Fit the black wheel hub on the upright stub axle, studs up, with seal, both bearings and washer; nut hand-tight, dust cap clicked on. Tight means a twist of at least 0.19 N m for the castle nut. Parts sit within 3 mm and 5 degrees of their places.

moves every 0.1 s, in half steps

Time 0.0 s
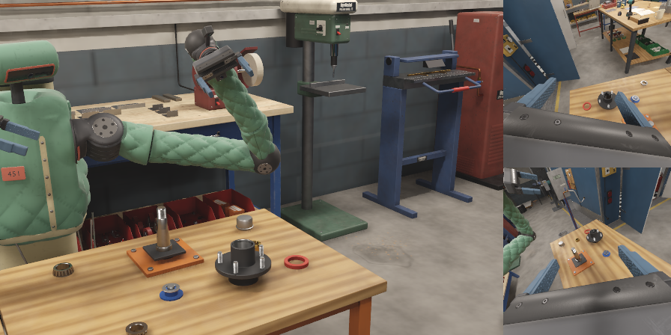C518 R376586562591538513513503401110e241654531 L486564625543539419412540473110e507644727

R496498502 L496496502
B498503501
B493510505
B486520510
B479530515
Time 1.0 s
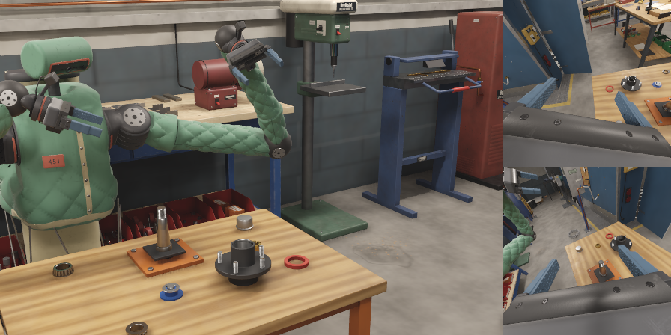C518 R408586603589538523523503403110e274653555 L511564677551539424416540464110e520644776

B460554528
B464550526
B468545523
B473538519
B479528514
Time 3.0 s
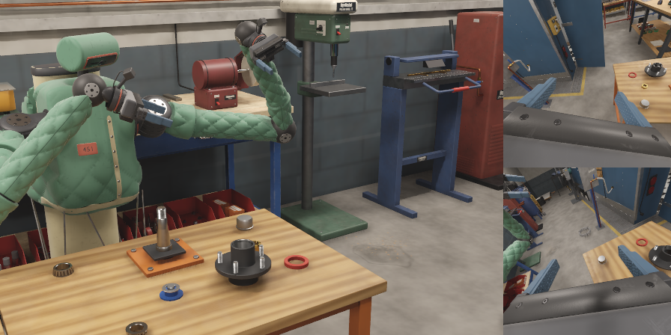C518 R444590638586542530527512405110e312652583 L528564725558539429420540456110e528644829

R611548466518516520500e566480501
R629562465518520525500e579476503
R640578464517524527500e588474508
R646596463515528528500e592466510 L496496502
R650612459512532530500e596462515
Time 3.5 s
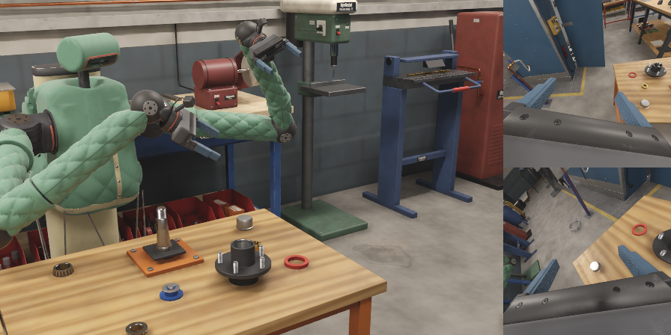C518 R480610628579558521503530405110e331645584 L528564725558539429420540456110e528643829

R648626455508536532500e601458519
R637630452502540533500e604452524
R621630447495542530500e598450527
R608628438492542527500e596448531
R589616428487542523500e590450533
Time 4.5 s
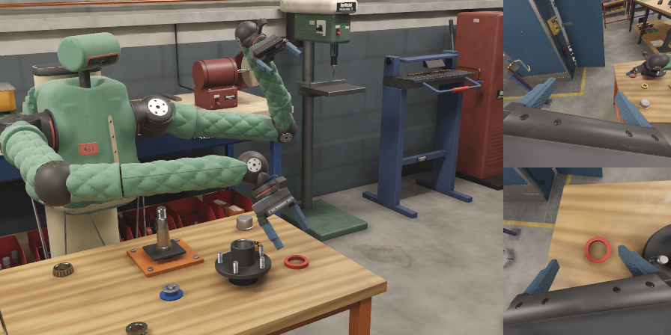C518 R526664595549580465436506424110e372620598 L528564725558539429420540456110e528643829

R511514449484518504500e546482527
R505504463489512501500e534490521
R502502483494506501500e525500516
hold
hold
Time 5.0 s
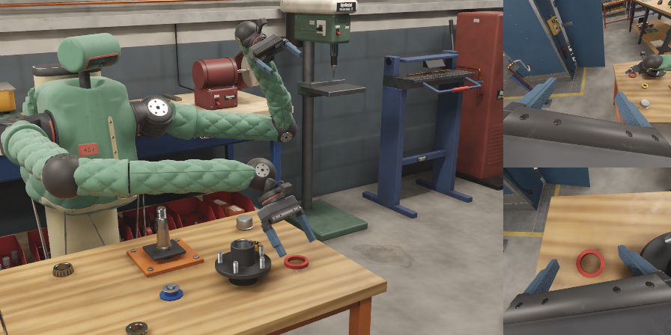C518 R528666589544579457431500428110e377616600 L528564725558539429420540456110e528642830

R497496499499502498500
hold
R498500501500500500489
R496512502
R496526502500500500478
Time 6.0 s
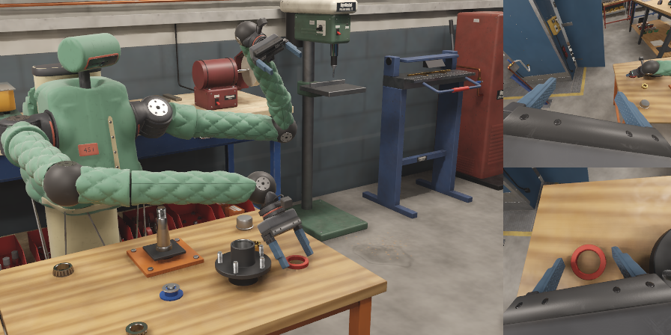C518 R528675588544578456430500429088e377621601 L528564725558539429420540456110e528642830

R498498501500500500503
R498498501500500500470
hold
hold
hold
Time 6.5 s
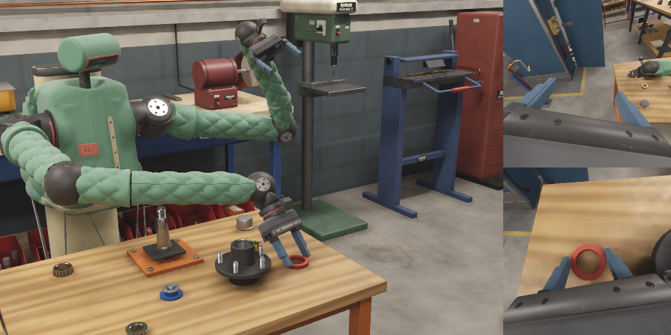C518 R528675588544578456430500429063e377621601 L528564725558539429419540456110e528643829

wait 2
R496494500500500500494
hold
R496492502
R495492503
R495492503
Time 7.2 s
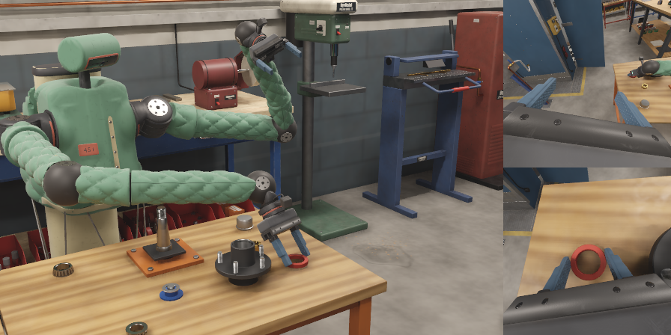C518 R528675589544578456430500429063e377621601 L528564725558539429420540456110e528642829

hold
hold
R498492501
R494472501
R488448502
R468426504
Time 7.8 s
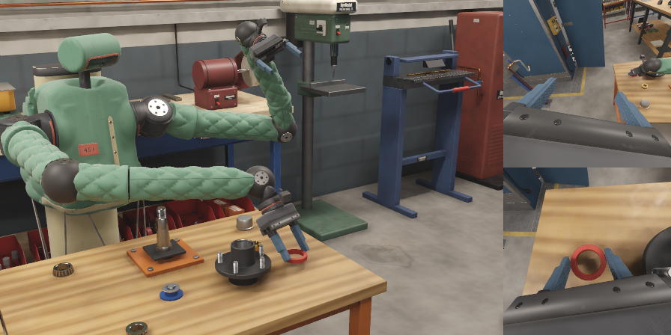C518 R527670589544578456430500429063e376618600 L528564725558539429419540456110e528642829

R447414508
R425412508502498499500e448458471
R413424510e430462467
R404436511500498500500
R398448513
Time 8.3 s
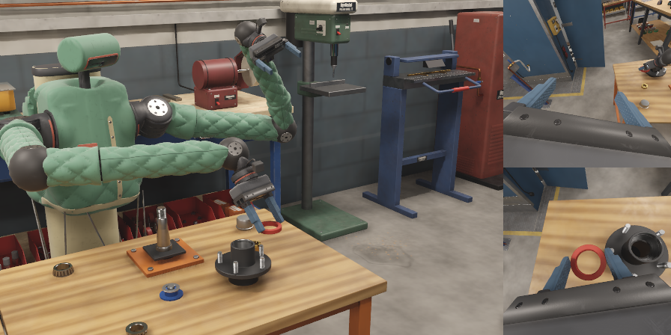C518 R508650591545578457431500428063e359607591 L528564725558539429420540456110e528643830

R391450513500498500500
R389458514
R389462514501498502500
R389464514501496502500e414482480
R389466514
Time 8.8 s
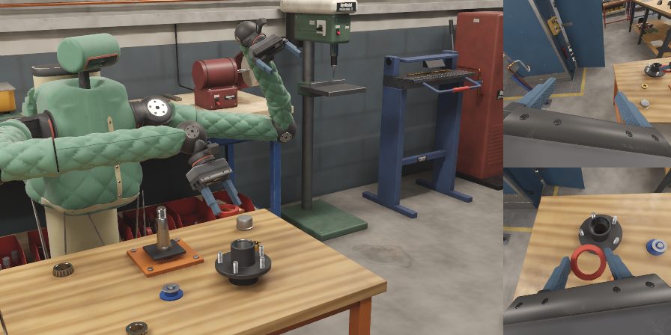C518 R481640594546578458433500426063e333601583 L528564725558539429419540456110e528643829

R387466513
R387468513501498502500
R388472515
R388478515501498502500e404494494
R394486513
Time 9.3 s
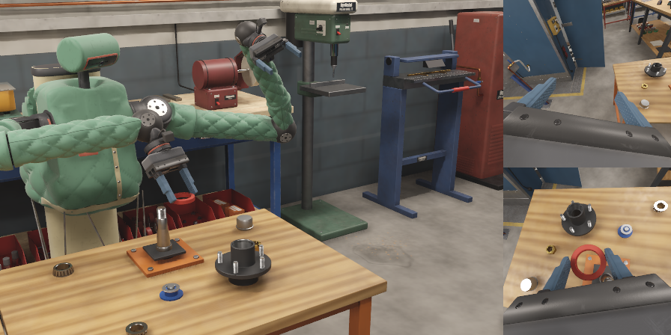C518 R455633597547578458434500425063e307599580 L528564725558539429419540456110e528643829

R415502511502498499500
R443516508
R472516503
hold
hold
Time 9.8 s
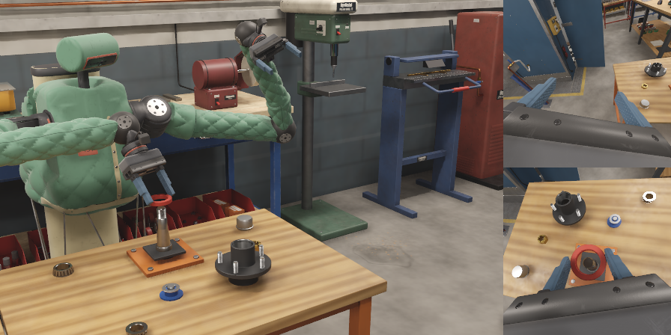C518 R440634599547578459435500424063e295601580 L528564725558539429419540456110e528644829

R496496500
hold
hold
R498498501
R498500501
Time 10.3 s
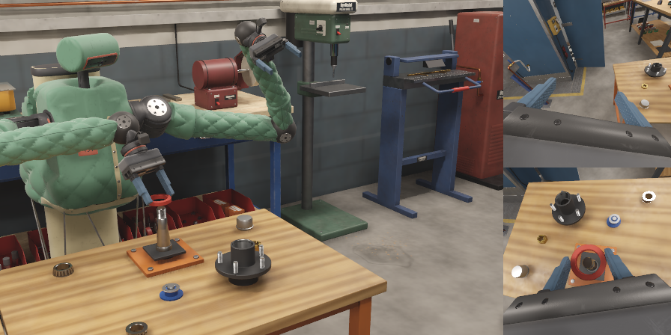C518 R439634599547578459435500424063e294601580 L528564725558539429420540456110e528643829

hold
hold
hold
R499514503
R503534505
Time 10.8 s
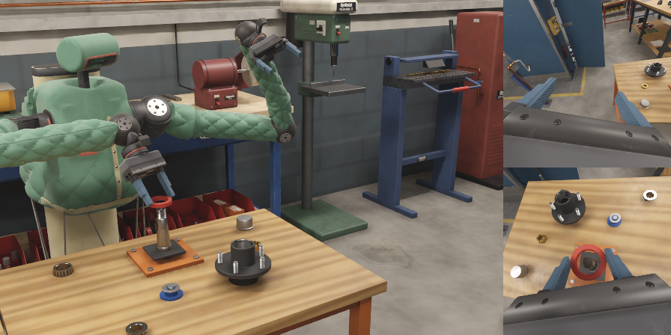C518 R440637599547578459435500424063e295601580 L528564725558539429420540456110e528643829

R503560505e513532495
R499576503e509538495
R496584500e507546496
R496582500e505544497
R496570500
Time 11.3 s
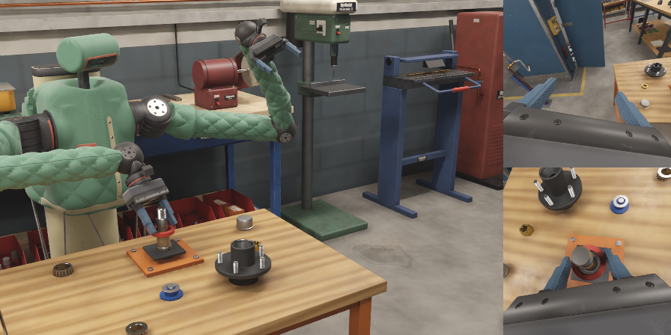C518 R440658600547578459435500424057e295611579 L528564725558539429420540456110e528643829

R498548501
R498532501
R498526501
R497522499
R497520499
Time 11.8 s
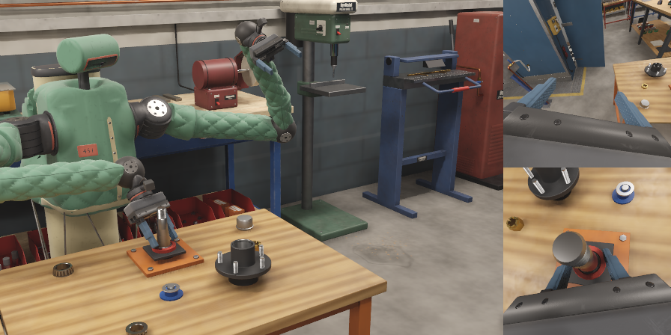C518 R440666600547578459435500424057e296616579 L528564725558539429419540456110e528643830

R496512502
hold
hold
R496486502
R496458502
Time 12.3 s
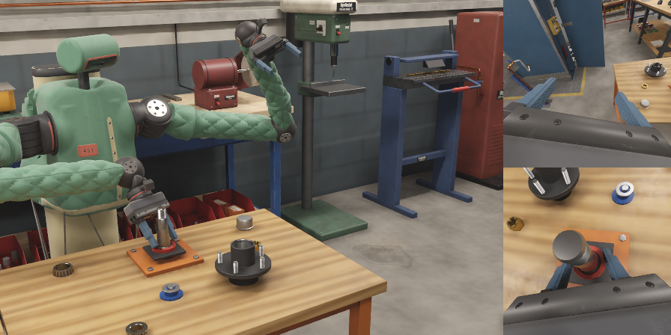C518 R440664600548578459435500424057e295617579 L528564724558539429419540456110e528643830

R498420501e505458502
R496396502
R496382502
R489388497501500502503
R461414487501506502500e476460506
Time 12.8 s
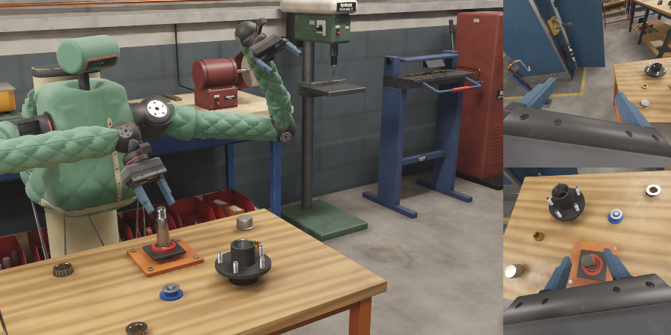C518 R439638599547578459434500425060e295604580 L528564725558539429420540456110e528643830

R430444479501512502503e445474507
R407490475503514501500e423498509
R398528470501516502503
R400550469501516502500
R401554471501516502503
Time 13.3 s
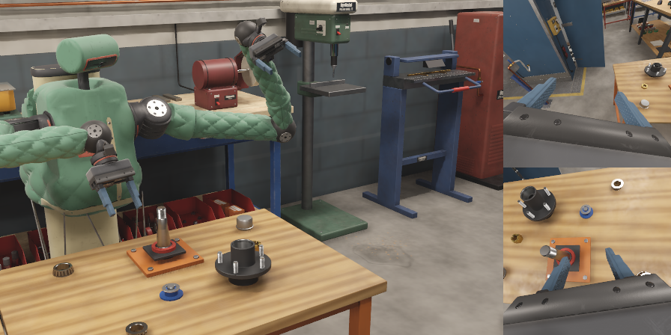C518 R415641592540579454425500434070e274604583 L528564725558539429420540456110e528643830

R399556472503518501500e416534520
R399554472503518501503e416528525
R398552470501516502500e416528529
R399554472502516504503e417528531
R404554472504516503500
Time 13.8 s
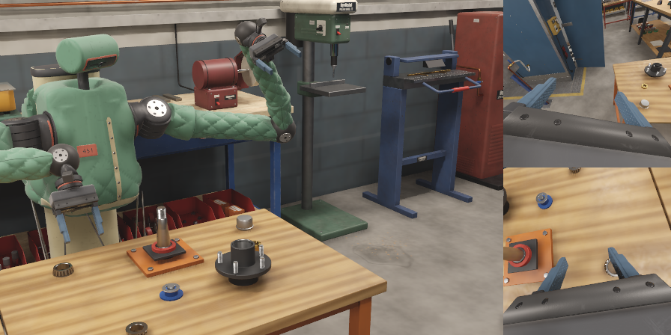C518 R389656584532581450416500446076e250612590 L528564725558539429419540456110e528644829

R412552475503514501500
R431550480501510502500
R452540487500508500500
R477524494
R493506499500502500504
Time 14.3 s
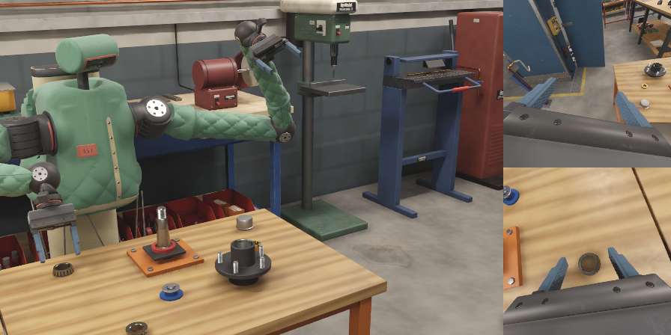C518 R376666580528581449412501452076e235618597 L528564725558539429420540456110e528644829

hold
hold
hold
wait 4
R500498500500500500503
hold
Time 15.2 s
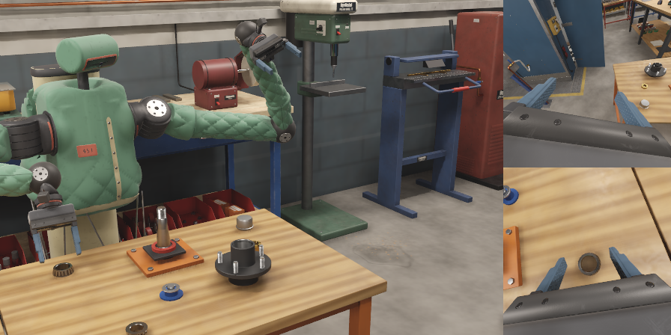C518 R376666580528581449412500453080e236618597 L528564725558539429420540456110e528644829

hold
R498498501
R498498501500500500494
hold
hold
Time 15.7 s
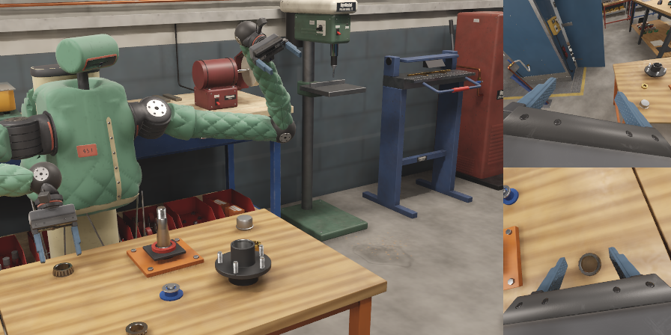C518 R377666580527582449412500453078e236618597 L528564725558539429420540456110e528644829

R499510503
R500524504
R500534504
R499534503e506508494
R496528502
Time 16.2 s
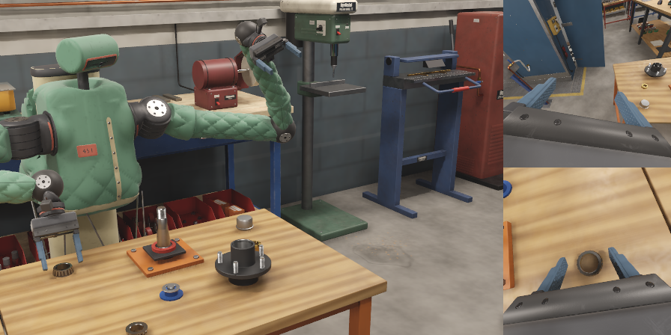C518 R377673581527582449412500453077e237620596 L528564725558539429419540456110e528644829

R496518502
hold
hold
R498498501
R498498501500500500471
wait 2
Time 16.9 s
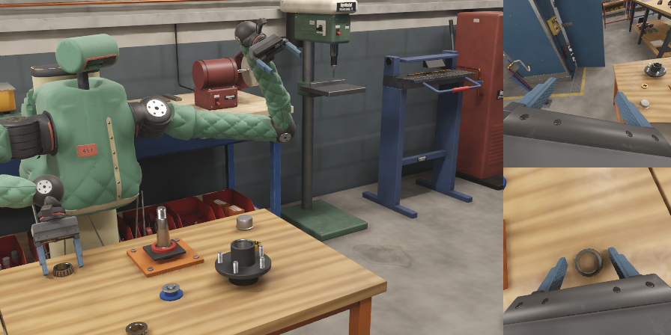C518 R377675581527582449412500453077e237621596 L528564725558539429420540456110e528644829

hold
hold
hold
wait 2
R503474501500498500500
R511450503
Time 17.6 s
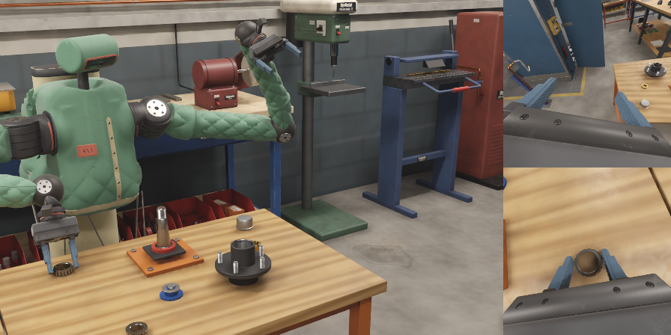C518 R377674581528582449412500452052e237620596 L528564725558539429420540456110e528644829

R532426510500494500500
R552416517500490500500e551466473
R570414521500488500500e572462466
R583422524499486498500e588464465
R591432526499484498500e597470464
